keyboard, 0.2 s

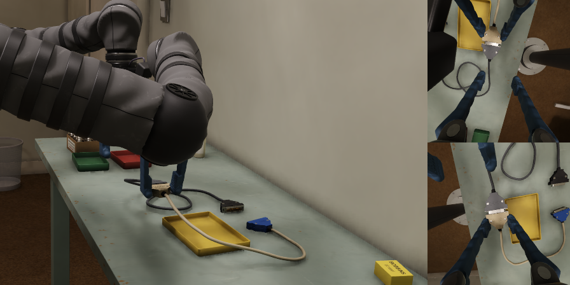R -79 361 1104, -7 99 14, 90 0 45, 42. L -161 315 1194, 8 99 -14, -90 1 -44, 66. Camera 460, 1 24 97, 100 -6 0

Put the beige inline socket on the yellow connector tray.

R> d32 f10 s1 x10 L> a23 r11 w16
